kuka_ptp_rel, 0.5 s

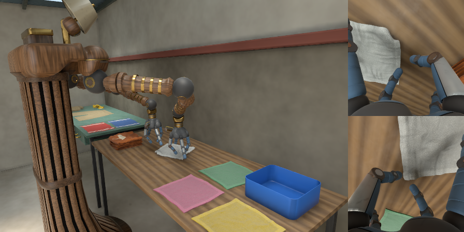R joints 53 87 -119 109 76 -64 89, 600 -280 61, 1 -1 -100, 88 -48 1, 35, tips 0 -27 179, 145 0 158, 0 27 179, -146 0 157. L joints 25 77 -107 106 71 -77 70, 574 -13 85, 3 -1 -100, -96 26 -3, 34, tips 0 27 179, 146 0 158, 0 -26 179, -140 0 163. Torso joints 380. Base. Camera -379 -1419 649, 62 75 -22, 77 -64 -4

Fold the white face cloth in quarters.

R: PTP_REL {A1 0.17, A2 1.72, A3 -1.93, A4 3.30, A5 -2.48, A6 2.38, A7 -10.05}
R: GRIP(35.2)
L: PTP_REL {A1 -3.63, A2 -2.40, A3 0.13, A4 -0.38, A5 -2.81, A6 -0.72, A7 7.27}
L: GRIP(33.8)
SET_torso({t1 -0.8})
